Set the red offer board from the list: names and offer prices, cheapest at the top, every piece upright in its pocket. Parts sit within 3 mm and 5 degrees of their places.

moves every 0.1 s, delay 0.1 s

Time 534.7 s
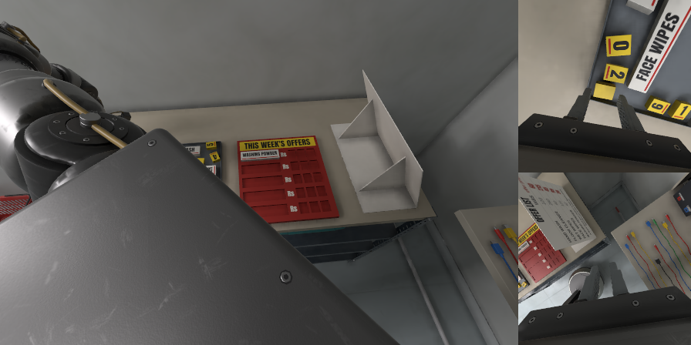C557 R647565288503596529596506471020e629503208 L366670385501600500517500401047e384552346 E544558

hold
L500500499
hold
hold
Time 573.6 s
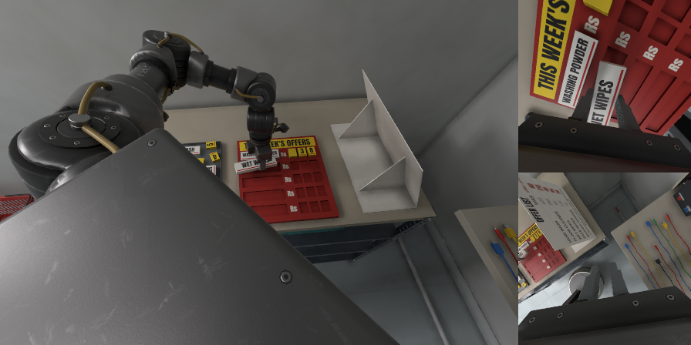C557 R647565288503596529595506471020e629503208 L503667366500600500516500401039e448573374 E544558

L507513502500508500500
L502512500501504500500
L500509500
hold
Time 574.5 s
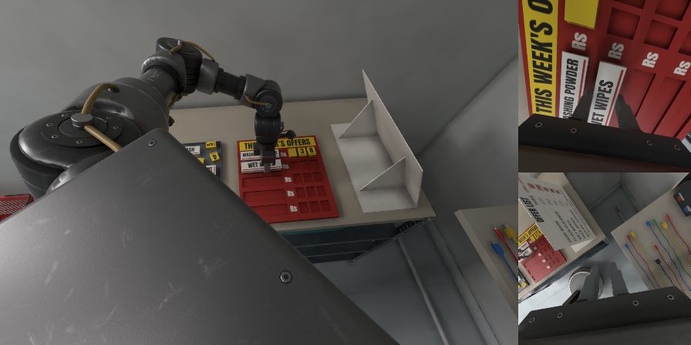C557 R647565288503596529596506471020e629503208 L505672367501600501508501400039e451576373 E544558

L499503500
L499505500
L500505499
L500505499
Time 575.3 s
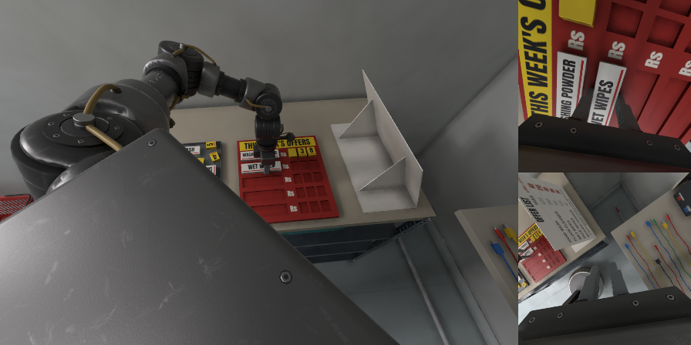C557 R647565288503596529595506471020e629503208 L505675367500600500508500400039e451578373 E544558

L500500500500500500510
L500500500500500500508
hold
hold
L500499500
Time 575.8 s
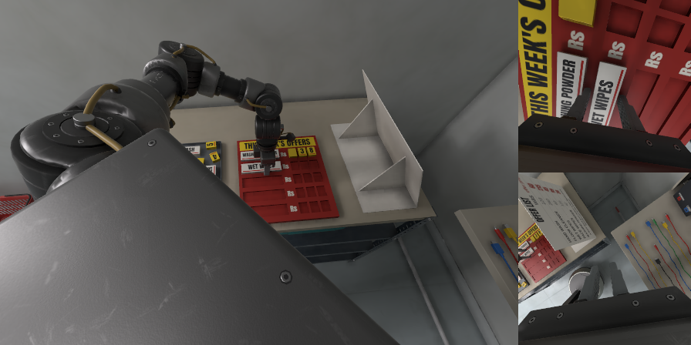C557 R647565288503596529595506471020e629503208 L505675367500600500508500400047e452578373 E544558

L499490500
L496481500
L484476502500501500500
L470477503500501500490
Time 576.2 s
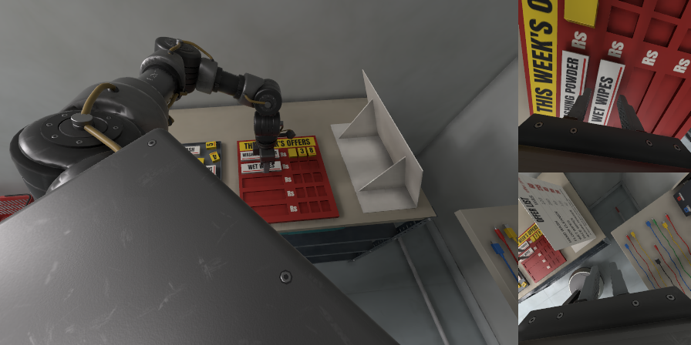C557 R647565288503596529595506471020e628503208 L503669367500600500507500400047e448574374 E544558

L456483505500502500500
L448489506500502500500
L443495506500502500500
L443497506500502500500
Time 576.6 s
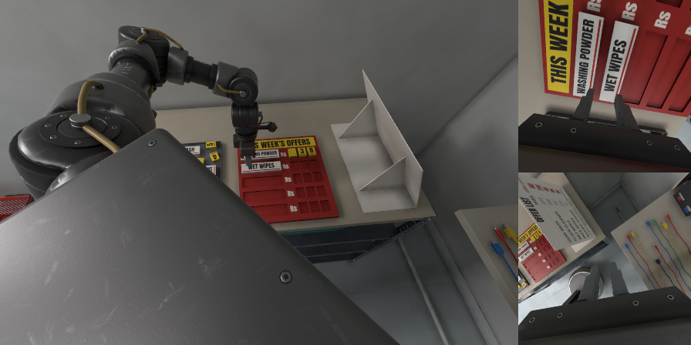C557 R647565288503596529596506471020e629503208 L484664369501600500505500400037e429568372 E544558

L443499506500502500500
L444500506500502500500
L443501507500502500500
L444502507500502500500
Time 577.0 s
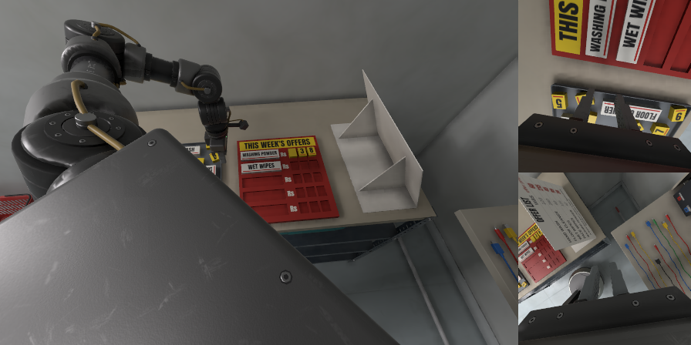C557 R647565288503596529596506471020e629503208 L461664372501600500501500400037e409563365 E544558

L448505506500502500500
L456508505500502500500
L468512503
L479514502
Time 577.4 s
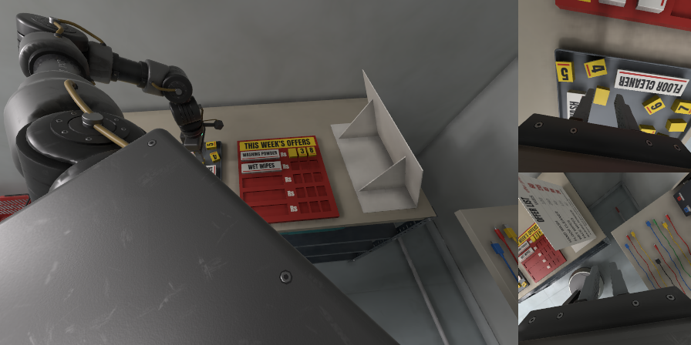C557 R647565288503596529596506471020e629503208 L443667374500600500499500400037e398558358 E544558

L490513501
L496510501
hold
hold
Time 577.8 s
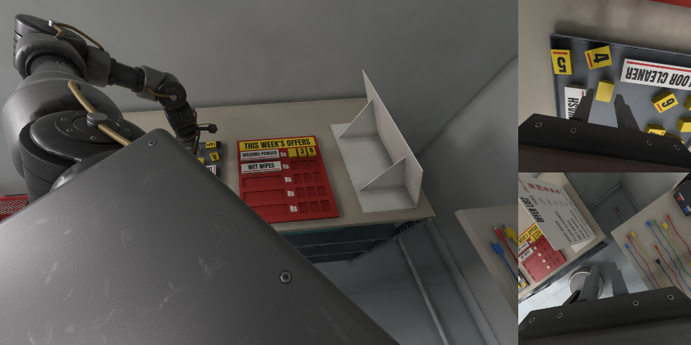C557 R647565288503596529595506471020e629503208 L440671375500600500499500400037e398559358 E544558

L500500499
hold
hold
L500505500
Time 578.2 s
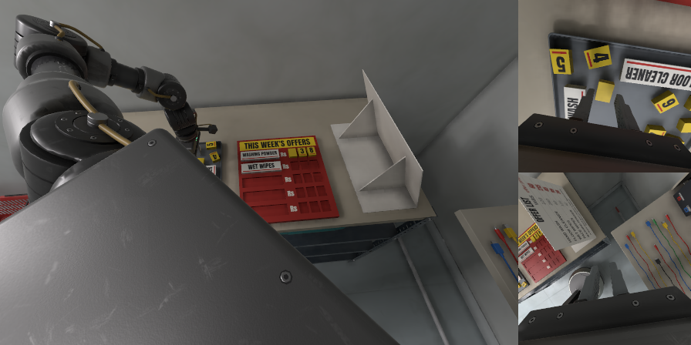C557 R647565288503596529595506471020e629503208 L440671375500600500499500400037e398559358 E544558

L500509500
L500512500
L501512500
L501509500
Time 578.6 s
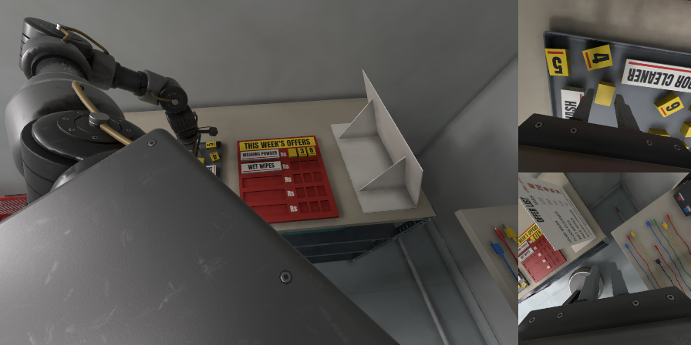C557 R647565288503596529596506471020e629503208 L440676375500600500499500400037e400562359 E544558

L500505500
L500501500
hold
L500499500500500500485
hold
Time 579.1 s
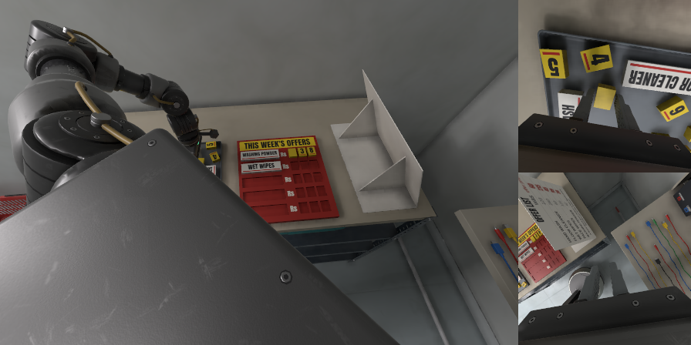C557 R647565288503596529596506471020e629503208 L440677375500600500499500400037e400562359 E544558

L500500500
hold
hold
L500500500500500500492
hold
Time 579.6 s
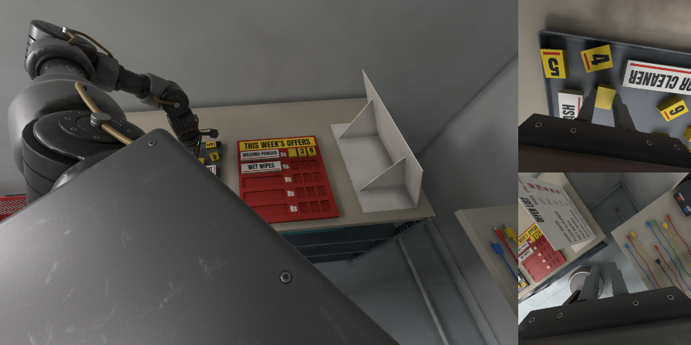C557 R647565288503596529596506471020e629503208 L440677375500600500499500400029e400562359 E544558

hold
L500490500
L501480500500499500500
L508475499500494500500
L516476498500488500500
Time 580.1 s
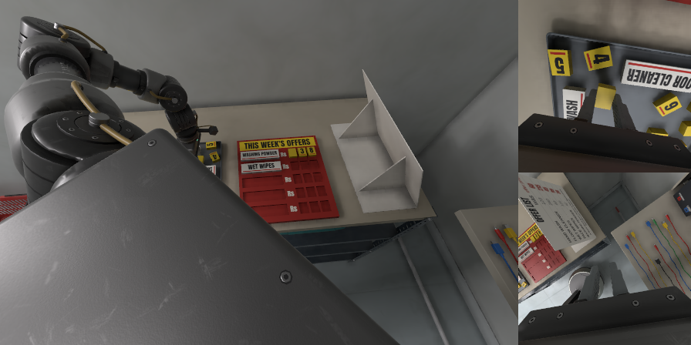C557 R647565288503596529596506471020e629503208 L441671374501600500502500400029e398560358 E544558

L527481499500483500500
L535487498499481501500e520504514
L540492498499480501500
L542494499500480500500
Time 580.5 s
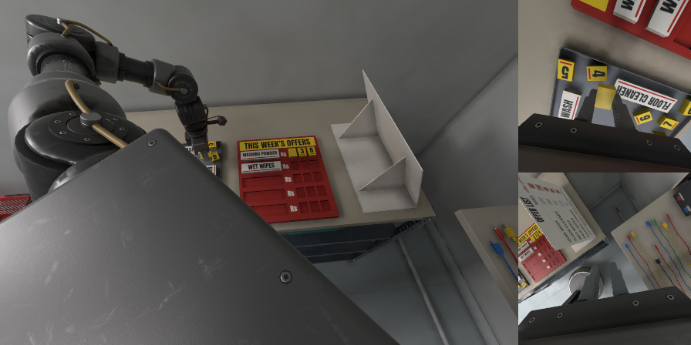C557 R647565288503596529595506471020e629503208 L454664374500600500527500404029e405560362 E544558

L541497498500480500500
L542498497500480500500
L541500497500480500500
L541500498500480500500
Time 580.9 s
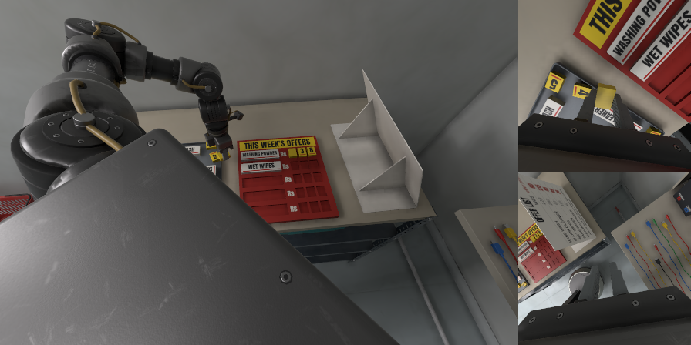C557 R647565288503596529595506471020e629503208 L470664373500600500552500415029e417565368 E544558

L541500498500480500500
L542500498500480500500
L542500497500479500500
L541499498501480500500
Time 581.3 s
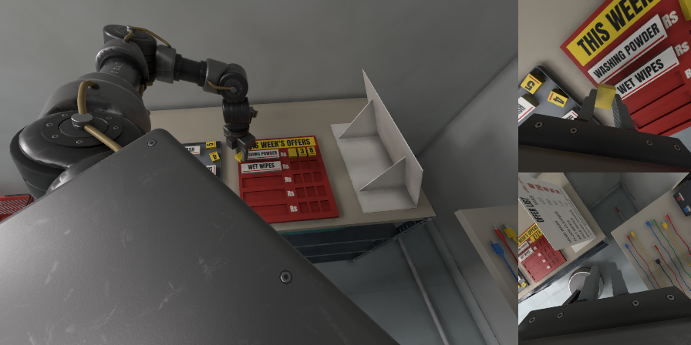C557 R647565288503596529595506471020e629503208 L487664372500600500574500433029e432570372 E544558

L541499498501480500500
L541500498500480500500e541502506
L541500498500480500500e543496506
L541500498500480500500e543496504
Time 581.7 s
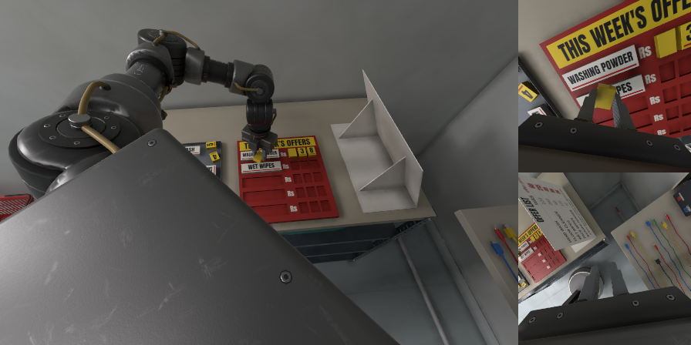C557 R647565288503596529596506471020e629503208 L503664371500600500590500456029e448571374 E544558

L541500497500480500500e543496502
L541500497500480500500e542499499
L541502498501480500500e540501497
L540503498501480500500e538506494
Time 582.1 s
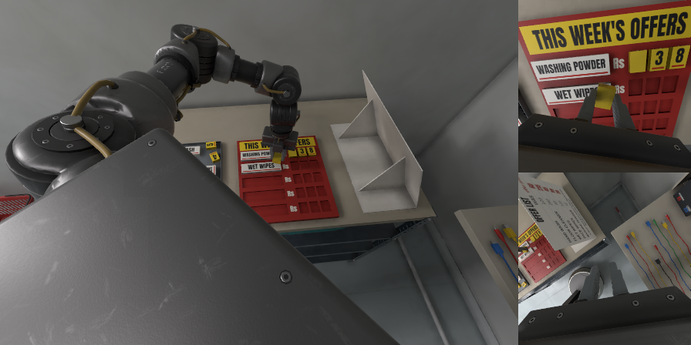C557 R647565288503596529595506471020e629504208 L520664370500600500598500482029e465571374 E544558

L536506498500482500500
L530509498500484500500
L520513499500489500500
L511514500501492499500
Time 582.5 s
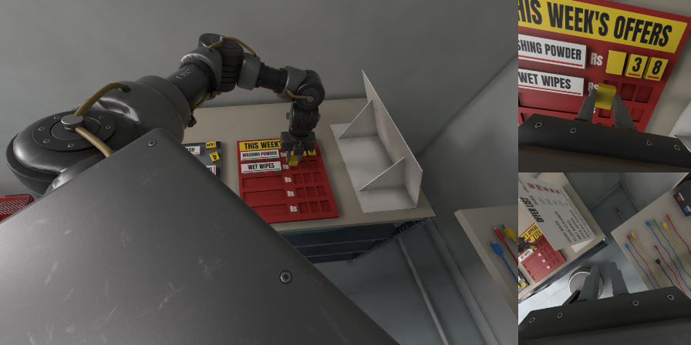C557 R647565288503596529595506471020e629504208 L532668369499600500600501504029e477575371 E544558

L504513500
L501510500
L500505500500500500500
hold
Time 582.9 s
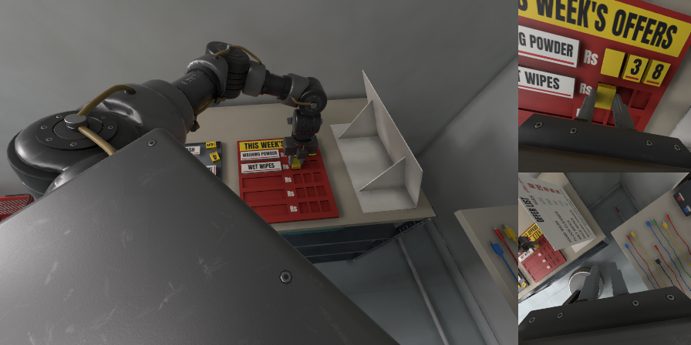C557 R647565288503596529596506471020e629504208 L533672369500600501600500508029e479577370 E544558

hold
hold
hold
L499502499
L499504499
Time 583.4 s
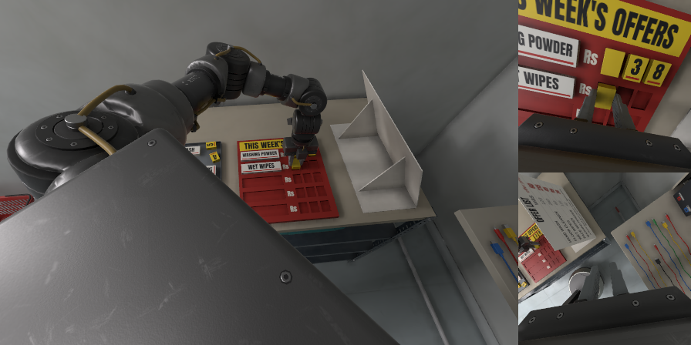C557 R647565288503596529595506471020e629504208 L533672369500600501600500508029e479577370 E544558

L499505499
L500505500
L500505500
L500505500
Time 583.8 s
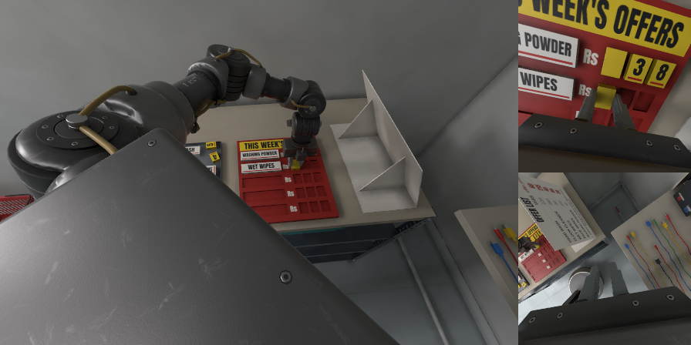C557 R647565288503596529595506471020e629504208 L533675369500600501600500508029e479579369 E544558

hold
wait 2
L500501500500499500519
hold
L500501500500500500500
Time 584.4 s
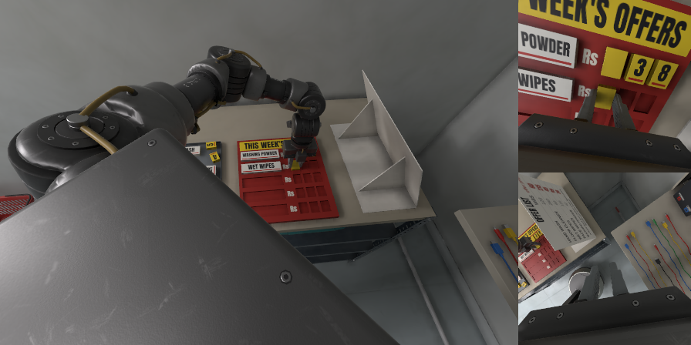C557 R647565288503596529596506471020e629504208 L533675369500600501600500509029e479579369 E544558

hold
hold
hold
L500494500
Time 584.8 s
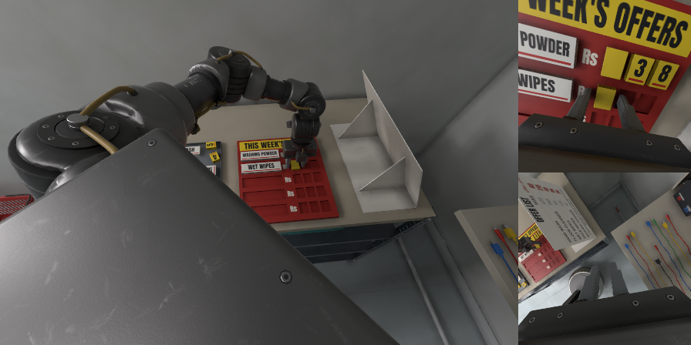C557 R647565288503596529595506471020e629504208 L533676369500600501600500508048e479579369 E544558

L499486500500501500500
L493479501500505500500
L483477502500510500500
L471480503500515500500
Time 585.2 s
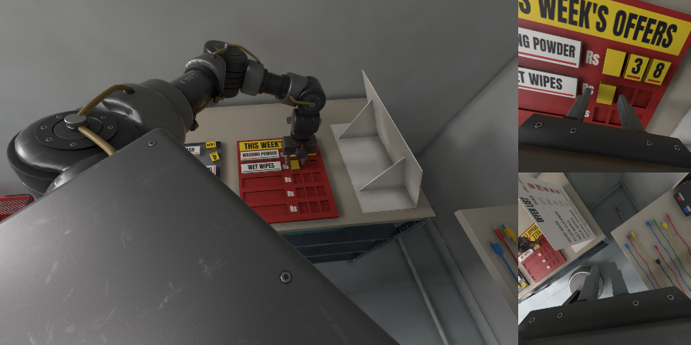C557 R647565288503596529595506471020e628504208 L530669369500600501600500502048e475575371 E544558

L462486505500517500500
L455491506499519500500
L453495506499519500500
L453497506500519500500
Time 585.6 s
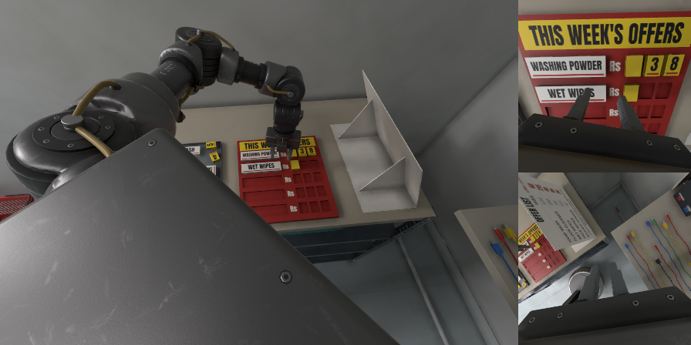C557 R647565288503596529596506471020e629504208 L514664372500600501597500477048e459571375 E544558

L453499505500519500500
L454500505500519500500e458490499
L454500505499519500500
L453500506499519501500
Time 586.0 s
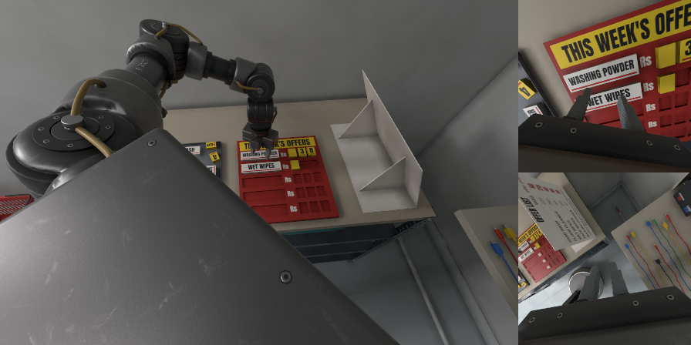C557 R647565288503596529595506471020e629504208 L493664374501600500586500449048e441567375 E544558

L452500506500519501500
L453500506500519500500
L454500506500519500500
L453501506500519500500
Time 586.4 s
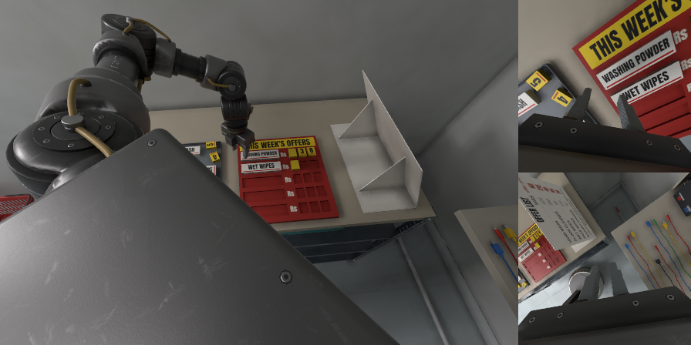C557 R647565288503596529596506471020e629504208 L476664377500600500572500431048e424564371 E544558

L454503505500519500500
L456505505500518500500
L461508505500516500500
L469510504500513500500
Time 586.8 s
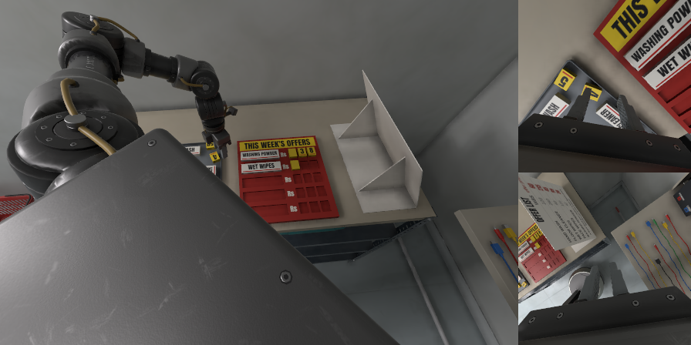C557 R647565288503596529596506471020e629504208 L459666379500600500553500415048e411561366 E544558

L479513503500511500500
L489512502500508500500
L495510500
L499506500
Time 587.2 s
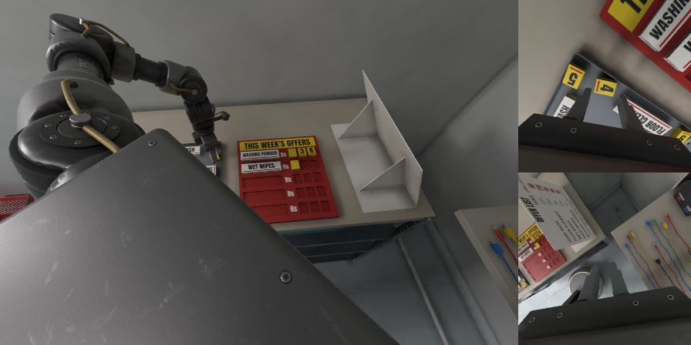C557 R647565288503596529595506471020e629504208 L453671380500600500543500410048e409562364 E544558

L500503500
hold
hold
L500505500
L500510500
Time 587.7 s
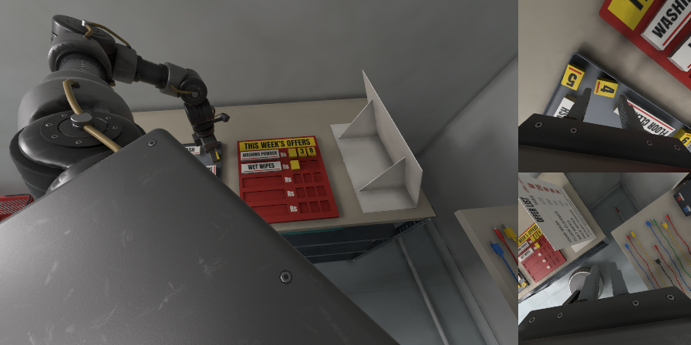C557 R647565288503596529596506471020e629504208 L453672380500600500543500410048e409562365 E544558

L500513500
L501511500
L500508500
L500504500
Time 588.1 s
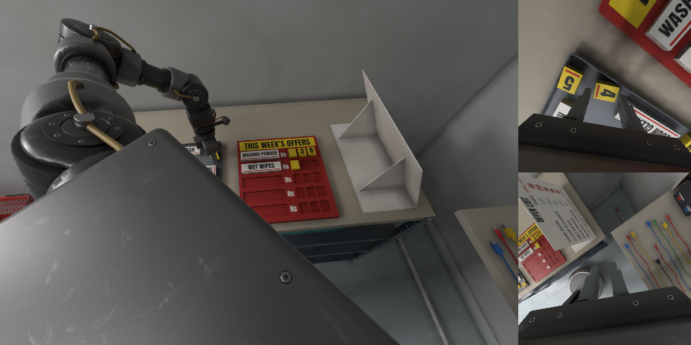C557 R647565288503596529596506471020e629504208 L453676380500600500543500410048e411565365 E544558

L500502500
hold
hold
L500500500500500500484
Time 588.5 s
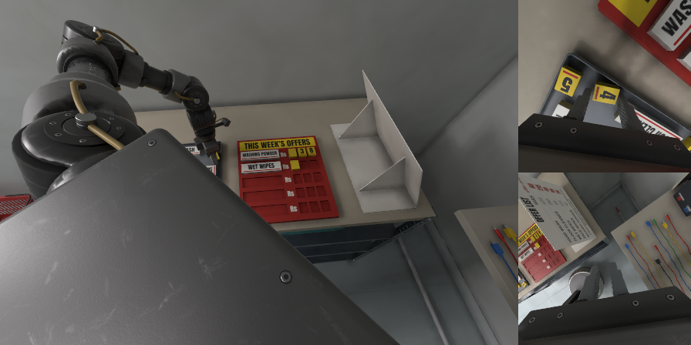C557 R647565288503596529596506471020e629504208 L453677380500600500543500410048e411565365 E544558

hold
hold
hold
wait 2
L500489500500500500492
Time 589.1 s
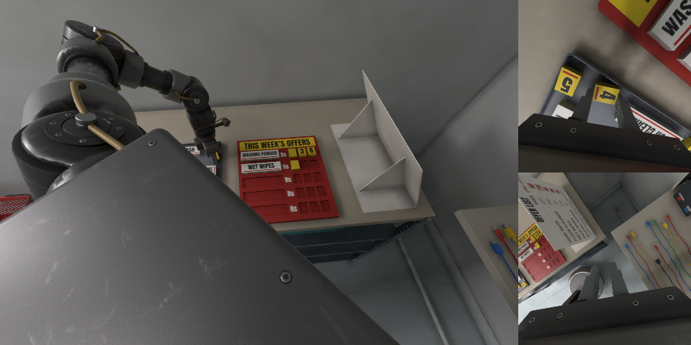C557 R647565288503596529596506471020e629504208 L453677380500600500543500410039e411565365 E544558

L500480500500499500500
L503477500500494500500
L507481498500488500500
L514485498500483500500
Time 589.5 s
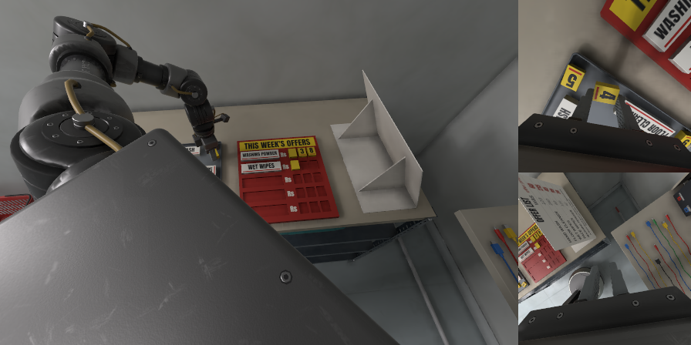C557 R647565288503596529596506471020e629504208 L454670380500600500548500412039e409562365 E544558

L518488498500481500500e510497506
L522491498500480500500
L523493498500480500500
L524495497499480500500
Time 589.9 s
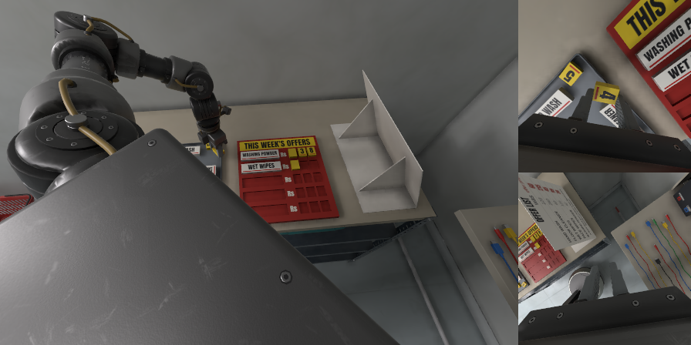C557 R647565288503596529595506471020e629503208 L461666379500600501569500427039e413561367 E544558

L524496497500480500500
L524497498500480500500
L524498498500480500500
L524499498500480500500
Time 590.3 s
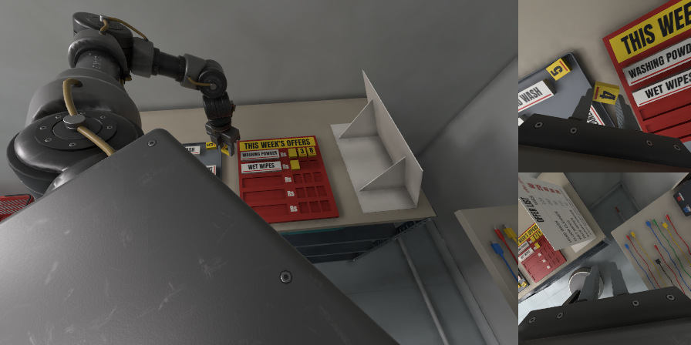C557 R647565288503596529595506471020e629503208 L471664378500600500586500449039e420563370 E544558

L525499497500480500500
L524499497500480500500
L524500497500480500500
L524500498500480500500
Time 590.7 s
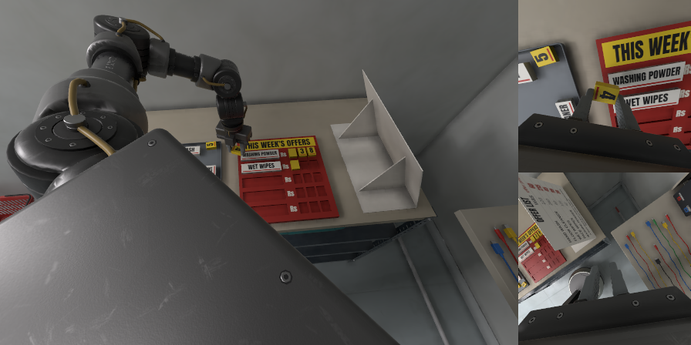C557 R647565288503596529595506471020e629503208 L480664377500600500597500475039e428565372 E544558

L525500498500480500500e525503506
L525500497500480500500
L524499497500480500500
L523500497500480500500
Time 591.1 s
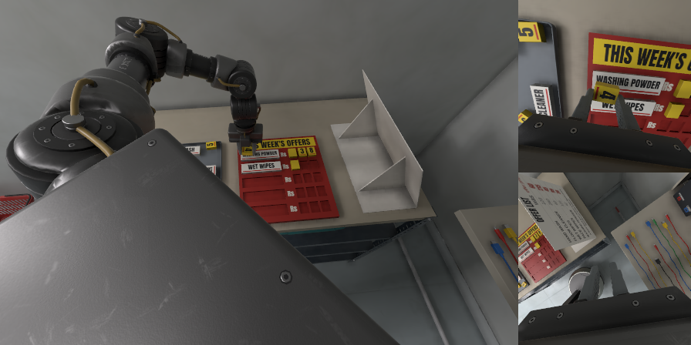C557 R647565288503596529595506471020e629503208 L490664376500600500600500503039e438567374 E544558

L524500498500480500500
L524500497500480500500
L524499498500480500500
L524500497500480500500
